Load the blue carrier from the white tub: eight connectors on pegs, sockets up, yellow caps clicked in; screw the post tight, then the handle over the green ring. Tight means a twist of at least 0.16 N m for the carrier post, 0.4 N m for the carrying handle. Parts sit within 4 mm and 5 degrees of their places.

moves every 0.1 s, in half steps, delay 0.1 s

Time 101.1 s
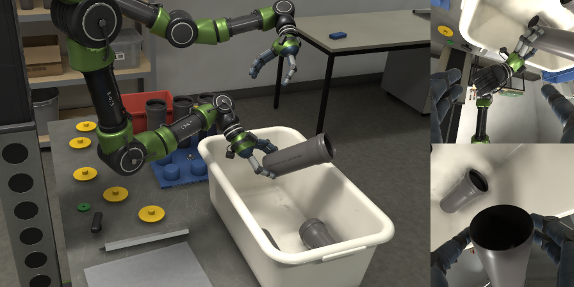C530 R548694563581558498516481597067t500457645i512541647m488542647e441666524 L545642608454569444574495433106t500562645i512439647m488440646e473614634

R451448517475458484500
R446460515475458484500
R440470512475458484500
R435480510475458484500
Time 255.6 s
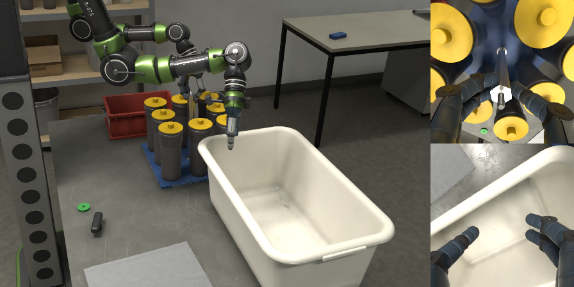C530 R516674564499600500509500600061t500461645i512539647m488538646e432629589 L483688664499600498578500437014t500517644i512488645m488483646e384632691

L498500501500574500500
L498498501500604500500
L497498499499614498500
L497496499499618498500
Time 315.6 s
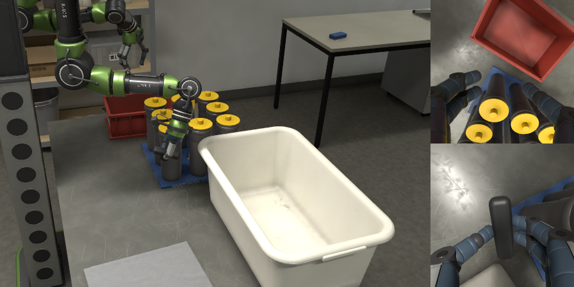C530 R468703594467591526496471596020t500482644i512519646m488519646e400635591 L424674706500600501571500570054t500536645i512465646m488466646e326628695

R515480522
hold
hold
hold
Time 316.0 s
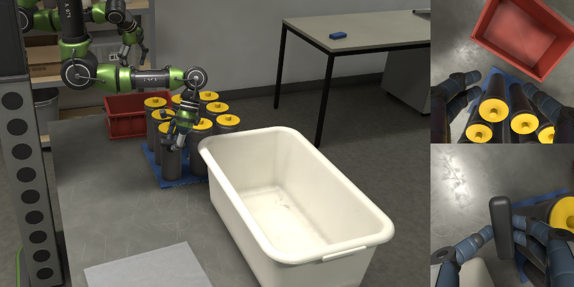C530 R471699598465591524484469594020t500482644i512519646m488519646e402635591 L424674707500600501571500570054t500536645i512465646m488466646e326628695

hold
R512484519504484499500
R523470538505468496500
R534456555506456493500
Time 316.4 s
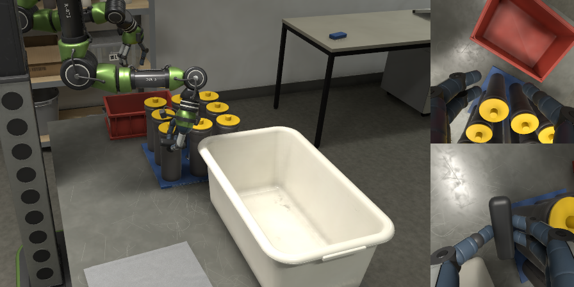C530 R471699598465591524483469594020t500482644i512519646m488519646e402635591 L424674706500600501571500570054t500536645i512465646m488466646e326628695

R534454562508452493500
R535456564508450493500
R535458564507450491500
R535460564506450489500t500521492i500479491m500479491
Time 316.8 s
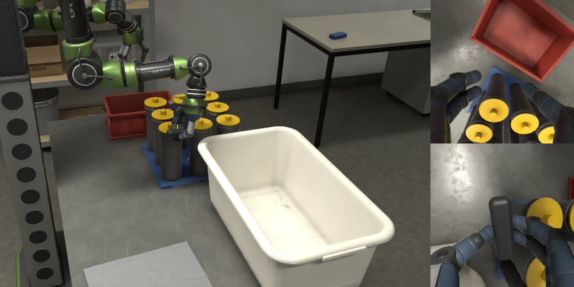C530 R476692607463591518460467585020t500482644i512519646m488519646e406635592 L424674707500600501571500570054t500536645i512465646m488466646e326628695

R535462564508450488500
R536464565508450488500
R536464565508450488500
R534466566506450487500
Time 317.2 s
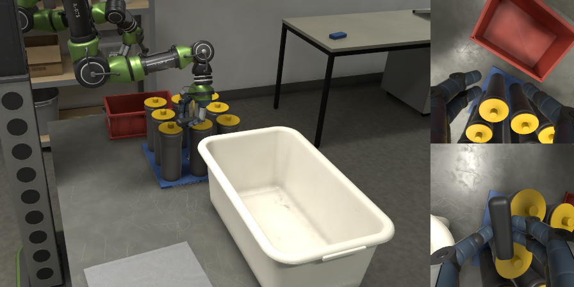C530 R482686617464593511436467569020t500481645i512518646m488518646e410634594 L424674707500600501571500570054t500536645i512465646m488466646e326628695

R532466567505452485500
R530468568505452485500
R528468568507452484500
R527468569507450484500
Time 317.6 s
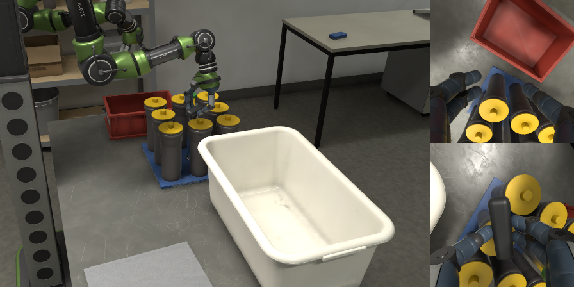C530 R489681629470595504416471545020t500481645i512518646m488518645e414634598 L424674707500600501571500570054t500536645i512465646m488466646e326628695

R525468570507450484500
R524468572507452484500
R520468574507452484500
R515468573507452484500t500523490
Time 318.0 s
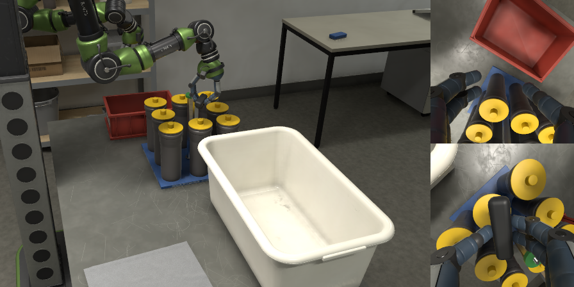C530 R493676640477597500405478519020t500481645i512518646m488518645e417633601 L424674707500600501571500570054t500536645i512465646m488466646e326628695

R511468573507452484500
R505470575507452484500
R499472575507452484500
R491478576507452484500
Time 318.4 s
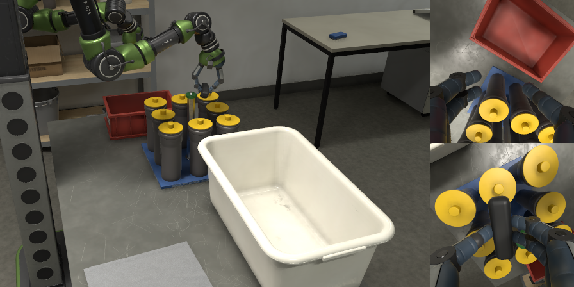C530 R495672651484599498401484496020t500481645i512518646m488518645e417633603 L424674707500600501571500570054t500536645i512465646m488466646e326628695

R484484575507454484500
R478492564506460487500
R477496552505466490500
R482500532
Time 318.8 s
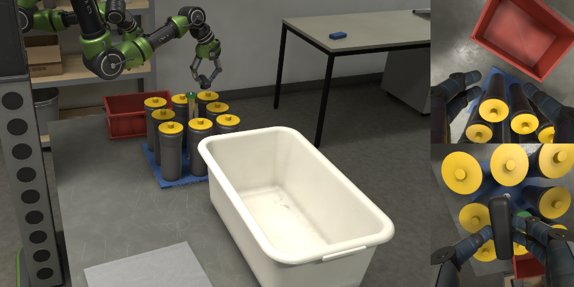C530 R494669663493600498405493471020t500481645i512518646m488518645e417633605 L424674707500600501571500570054t500536645i512465646m488466646e326628695

hold
hold
hold
R497498499
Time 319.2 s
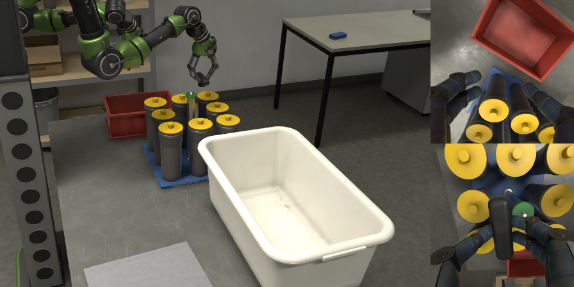C530 R492669667496600499408496462020t500481645i512518646m488518645e416633605 L424674707500600501571500570054t500536645i512465646m488466646e326628695

hold
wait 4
R482500492
R464502484501500497500
R448504477
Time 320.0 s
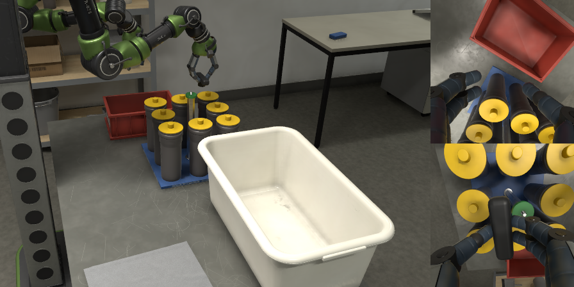C530 R492669667496600499408496462020t500481645i512518646m488518645e415633605 L424674707500600501571500570054t500536645i512465646m488466646e326628695

R446506476503500497500
R454510481
R469516486
R482520492
